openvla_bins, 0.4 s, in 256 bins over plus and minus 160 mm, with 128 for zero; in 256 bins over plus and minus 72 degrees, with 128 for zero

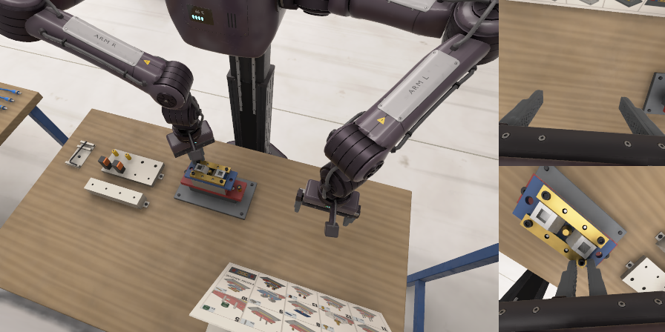R -149 -23 831, 2 49 87, -90 39 -20, 14. L 179 119 714, 3 49 87, -95 -25 17, 110. Base. Camera 857, -3 -49 -87

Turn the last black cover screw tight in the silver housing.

127 129 128 128 121 116 1 128 128 128 128 128 128 255 128 128 128
